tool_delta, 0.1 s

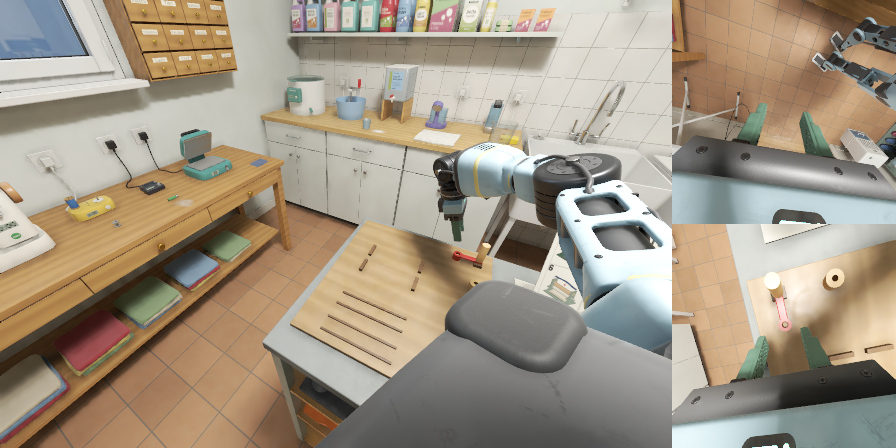R 371 476 590, 30 94 -18, -49 -2 -87, 46. L -418 259 -97, 0 100 0, 89 0 -45, 47. Base. Head -36 37. Camera 587, 0 60 80, 100 0 0

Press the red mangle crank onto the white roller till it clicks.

R491501520502500500500 L500500500 B500500500
